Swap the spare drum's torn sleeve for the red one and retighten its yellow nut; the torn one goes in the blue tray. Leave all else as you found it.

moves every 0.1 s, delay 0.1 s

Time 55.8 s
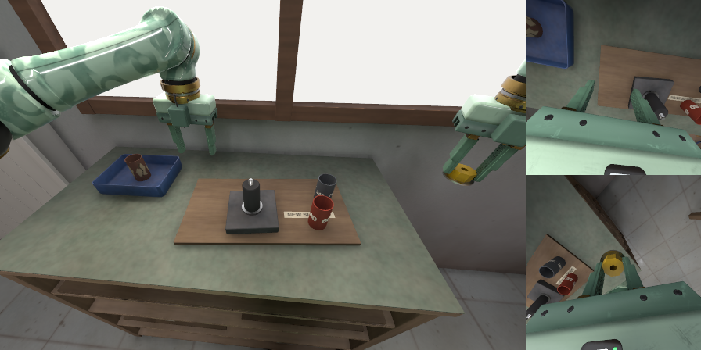C541 R592560319500600500586500449033e622513254 L463565346499600501599501490066e408526301 E506541

L552494482e534494509
L552496482
L552498481
L552501481
L552504482
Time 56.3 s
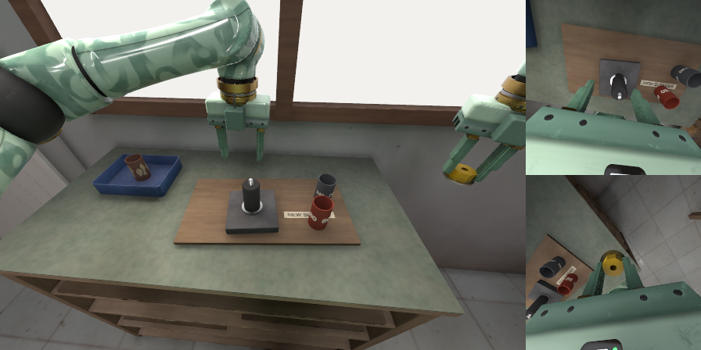C541 R592560319500600500586500449033e622513254 L491562336499600500599501490066e427521305 E506541

L551507482
L551510482e543507500
L550512482
L547512484
L540511486
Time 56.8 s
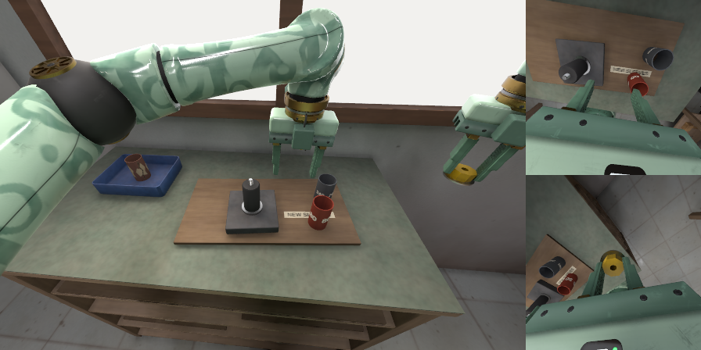C541 R592560319500600500586500449033e622513253 L519567326499600500599501490066e450521305 E506541

L528508490
L517504494
L507501498
hold
L499500500500500499500
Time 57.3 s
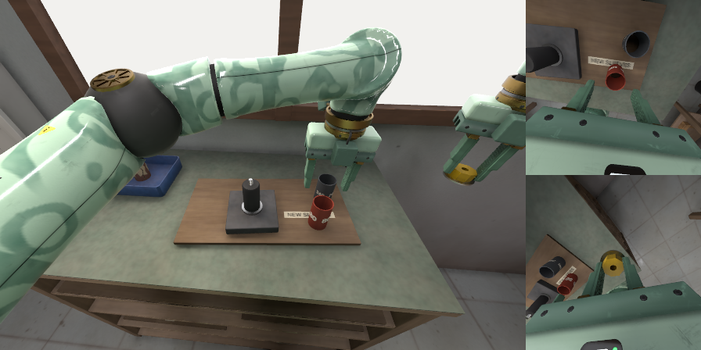C541 R592560319500600500586500449033e622513253 L532570322499600500599501490066e463523302 E506541

hold
hold
L500499499
L500501499
L501506498
L502515497
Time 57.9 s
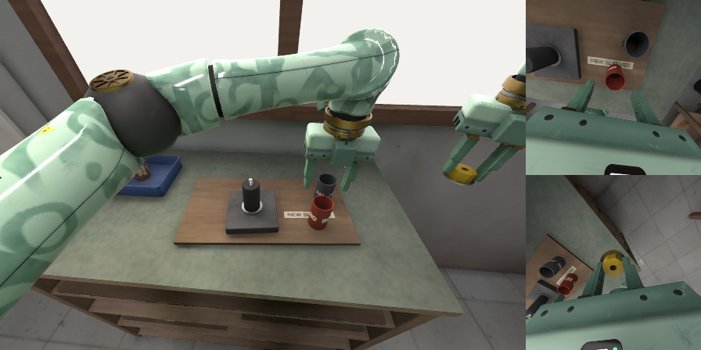C541 R592560319500600500586500449033e622513254 L532571322500600500599500490066e462524303 E506541

L502526496
L502532497
L501532498
L500528498
L500521499
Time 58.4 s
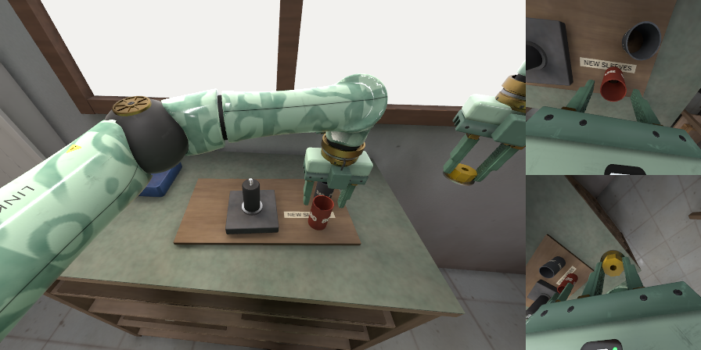C541 R592560319500600500586500449033e622513253 L533586321500600499600500490066e462534304 E506541

L500512499
L500505499
hold
hold
L499499500501500500473
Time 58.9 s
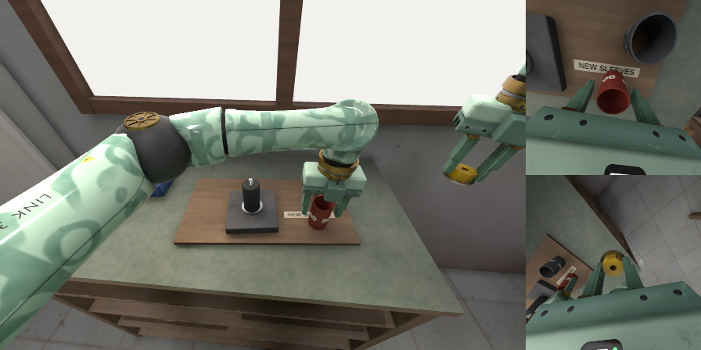C541 R592560319500600500586500449033e622513253 L534591320500600500600500490066e462536304 E506541

hold
L500500499500500500500
L500500499
hold
L500500499500500500494
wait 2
L500494499
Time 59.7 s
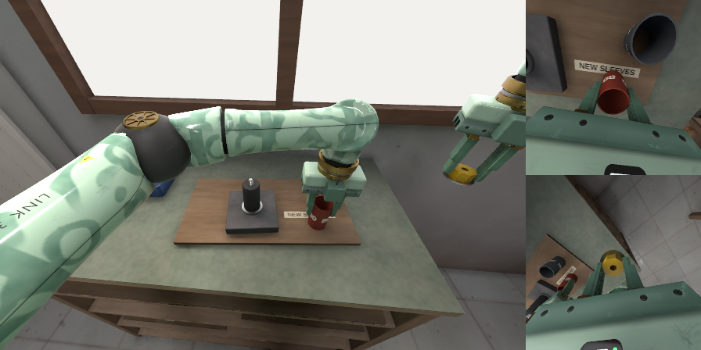C541 R592560319500600500586500449033e622513254 L533591320500600500600500490044e462536304 E506541

L500486499
L500472500
L500461500
L499452500
L497449500
